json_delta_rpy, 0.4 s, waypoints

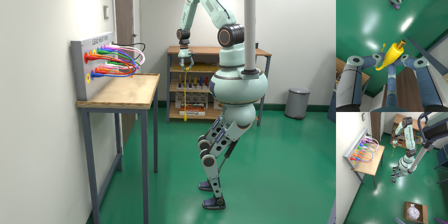R 222 -339 860, -10 3 -99, 99 14 -9, 12, tips 0 -23 144, 7 7 140, -8 4 141. Base. Camera 273 1530 1245, 4 -93 -36, -100 -4 1

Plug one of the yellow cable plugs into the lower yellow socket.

{"arm": {"position": {"x": 0.0, "y": 0.0, "z": 0.3}, "rotation": {"roll": -0.1, "pitch": 0.0, "yaw": 0.0}, "grip": 0.00, "thumb": {"thumb_x": 0.0, "thumb_y": 26.4, "thumb_z": -15.6}, "index": {"index_x": 2.2, "index_y": -17.1, "index_z": -4.0}, "middle": {"middle_x": 1.8, "middle_y": -13.1, "middle_z": -5.9}}, "base": {"forward": -0.1, "left": 0.0, "turn_left": 0.0}}
